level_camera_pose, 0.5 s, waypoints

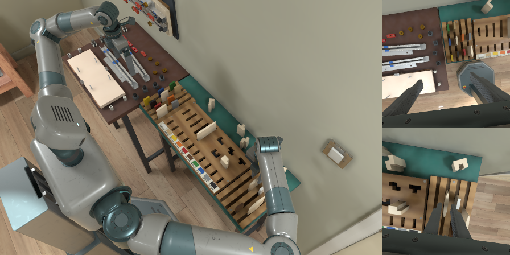R 198 1123 460, 0 100 0, 59 0 -80, 24. L -356 928 935, 0 100 0, 60 0 -80, 128. Base. Camera 1200, -5 84 53, 100 6 0
R550781365500600500559500420024 L411732484500600500560500420128 B500500500

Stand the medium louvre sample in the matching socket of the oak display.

R550791365500600500559500419024
